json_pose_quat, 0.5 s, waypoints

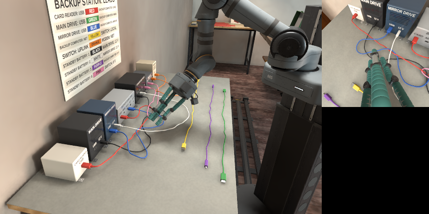R 605 -124 98, 74 9 -67, 44 -81 38, 28. Base. Camera 900 618 552, -35 -82 -45, -92 39 1
{"arm": {"position": [0.605, -0.124, 0.098], "rotation": [0.083, 0.866, 0.294, 0.397], "gripper": 0.028}, "base": [0.000, 0.000, 0.000]}

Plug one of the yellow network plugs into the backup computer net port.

{"arm": {"position": [0.541, -0.071, 0.089], "rotation": [-0.038, 0.747, 0.525, 0.407]}}
